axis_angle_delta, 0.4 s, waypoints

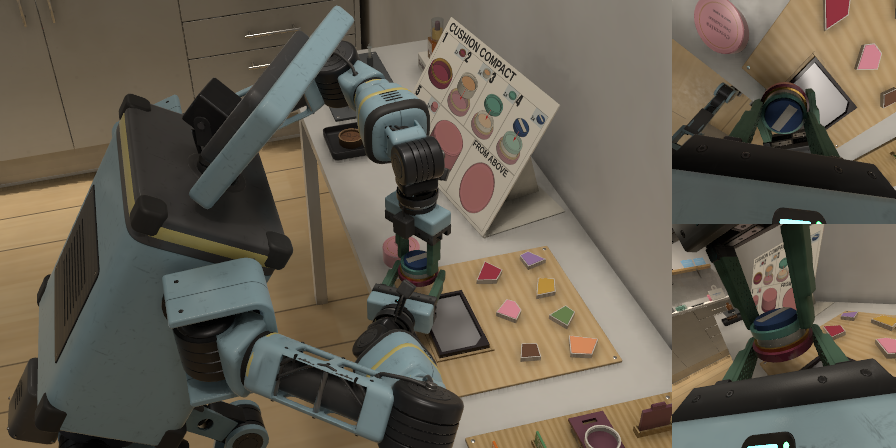R 457 -36 80, 57 82 0, 82 -57 -1, 70. L 454 -38 116, 0 0 -100, 50 -86 0, 58. Base. Camera 74 -1259 1196, 15 77 -61, 97 -23 -5

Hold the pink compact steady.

right position: 0.0 0.0 0.0; rotation: 0.16 -0.32 0.93 0.3; gripper: 6.1
left rotation: -0.50 0.64 0.58 0.1; gripper: 8.2
base: 0.0 -0.1 0.0
